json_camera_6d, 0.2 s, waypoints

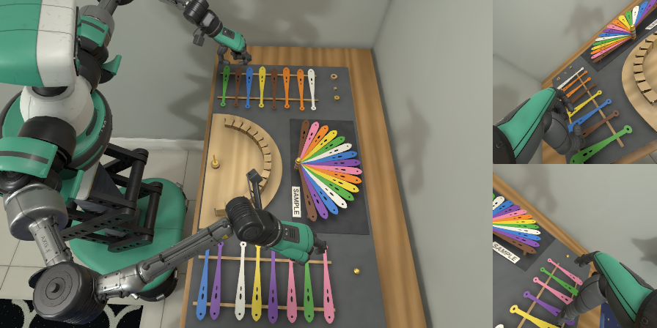R 102 188 798, 1 53 85, 100 1 -1, 96, tips 15 -12 123, 23 106 124, 6 106 125, -10 40 66, -21 39 60. L -39 -330 1182, 2 52 85, -100 -5 6, 15, tips 17 -25 106, 17 -68 108, 7 -43 74, -10 -40 66, -22 -39 60. Base. Camera 1768, -1 -53 -85
{"right": {"position": [0.102, 0.188, 0.798], "rotation": [0.011, -0.849, 0.527, 1.000, 0.006, -0.013], "gripper": 0.096, "thumb": [0.015, -0.012, 0.123], "index": [0.023, 0.106, 0.124], "middle": [0.006, 0.106, 0.125], "ring": [-0.010, 0.040, 0.066], "little": [-0.021, 0.039, 0.060]}, "left": {"position": [-0.039, -0.330, 1.182], "rotation": [-0.077, 0.851, -0.519, -0.997, -0.054, 0.059], "gripper": 0.015, "thumb": [0.017, -0.025, 0.106], "index": [0.017, -0.068, 0.108], "middle": [0.007, -0.043, 0.074], "ring": [-0.010, -0.040, 0.066], "little": [-0.022, -0.039, 0.060]}, "base": [0.000, 0.000, 0.000]}

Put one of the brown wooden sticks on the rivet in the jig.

{"right": {"position": [0.108, 0.191, 0.802], "rotation": [0.012, -0.850, 0.527, 1.000, 0.011, -0.005], "gripper": 0.096, "thumb": [0.015, -0.012, 0.123], "index": [0.023, 0.106, 0.124], "middle": [0.006, 0.106, 0.125], "ring": [-0.010, 0.040, 0.066], "little": [-0.021, 0.039, 0.060]}, "left": {"position": [-0.033, -0.327, 1.185], "rotation": [-0.077, 0.851, -0.519, -0.997, -0.058, 0.052], "gripper": 0.015, "thumb": [0.017, -0.025, 0.106], "index": [0.017, -0.068, 0.108], "middle": [0.007, -0.043, 0.074], "ring": [-0.010, -0.040, 0.066], "little": [-0.021, -0.039, 0.060]}, "base": [-0.005, 0.000, 0.000]}
